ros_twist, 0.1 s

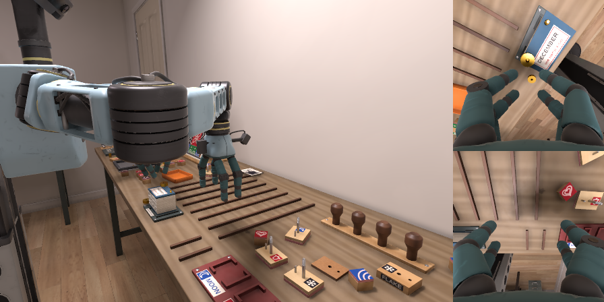R 392 -273 126, -1 1 -100, 0 -100 -1, 94, tips 19 -55 131, 19 55 131, -19 55 131, -19 -55 131. L 313 4 116, 0 1 -100, -89 -46 0, 30, tips 18 23 132, 19 -23 131, -19 -23 131, -19 23 131. Base. Camera 90 -822 357, 50 84 -22, 85 -52 -4

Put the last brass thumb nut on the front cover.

right_twist: {linear: {x: 0.000, y: 0.000, z: 0.000}, angular: {x: 0.00, y: 0.00, z: 0.00}}
right_gripper: {position: 0.094}
right_thumb: {thumb_x: 0.000, thumb_y: 0.000, thumb_z: 0.000}
right_index: {index_x: 0.000, index_y: 0.000, index_z: 0.000}
right_middle: {middle_x: 0.000, middle_y: 0.000, middle_z: 0.000}
right_ring: {ring_x: 0.000, ring_y: 0.000, ring_z: 0.000}
left_twist: {linear: {x: -0.093, y: 0.125, z: -0.106}, angular: {x: -0.01, y: -0.02, z: 0.13}}
left_gripper: {position: 0.030}
left_thumb: {thumb_x: 0.000, thumb_y: 0.000, thumb_z: 0.000}
left_index: {index_x: 0.000, index_y: 0.000, index_z: 0.000}
left_middle: {middle_x: 0.000, middle_y: 0.000, middle_z: 0.000}
left_ring: {ring_x: 0.000, ring_y: 0.000, ring_z: 0.000}
cmd_vel: {linear: {x: 0.000, y: 0.000}, angular: {z: 0.00}}
